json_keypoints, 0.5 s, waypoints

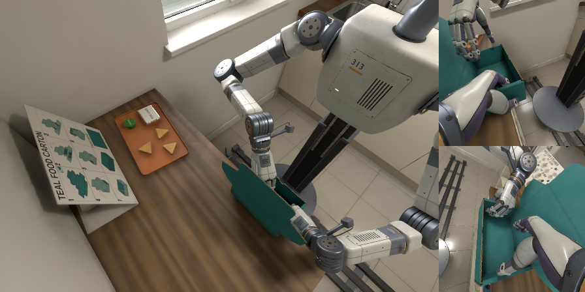R 409 -48 994, -4 4 -100, 51 86 1, 96, tips 15 -12 123, 21 106 124, 4 106 126, -12 107 122, -29 105 102. L 381 114 913, -44 -7 -90, 3 100 -9, 5, tips 17 -39 123, 21 -59 125, 4 -59 124, -13 -59 121, -30 -57 109. Base. Camera 777 64 1724, -39 -37 -84, -74 68 4
{"right": {"points": [413.7, -51.8, 1114.1, 379.1, -97.4, 993.7, 438.4, 2.3, 994.8], "thumb": [15.3, -11.8, 122.7], "index": [20.6, 106.2, 124.0], "middle": [4.1, 106.0, 125.6], "ring": [-12.5, 106.7, 121.7], "little": [-28.6, 104.8, 102.0]}, "left": {"points": [433.3, 121.9, 1020.8, 381.3, 126.3, 912.0, 380.5, 101.2, 914.3], "thumb": [16.6, -38.7, 123.2], "index": [20.8, -58.9, 125.0], "middle": [4.0, -58.8, 124.5], "ring": [-12.9, -58.8, 120.8], "little": [-30.2, -57.3, 109.3]}, "base": [0.0, 0.0, 0.000]}

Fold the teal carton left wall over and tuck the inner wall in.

{"right": {"points": [419.7, -81.7, 1122.0, 384.6, -112.2, 1001.8, 450.6, -45.4, 1002.3], "thumb": [15.4, 6.2, 124.7], "index": [20.6, 92.5, 125.7], "middle": [4.1, 93.6, 125.5], "ring": [-12.5, 94.7, 121.7], "little": [-27.6, 95.8, 107.0]}, "left": {"points": [474.4, 121.7, 1019.0, 421.2, 123.5, 911.0, 420.7, 103.3, 912.8], "thumb": [22.3, -54.6, 116.8], "index": [20.8, -49.1, 122.1], "middle": [3.9, -54.8, 122.6], "ring": [-11.9, -57.8, 120.8], "little": [-27.1, -56.1, 109.3]}, "base": [0.0, -0.2, 0.000]}
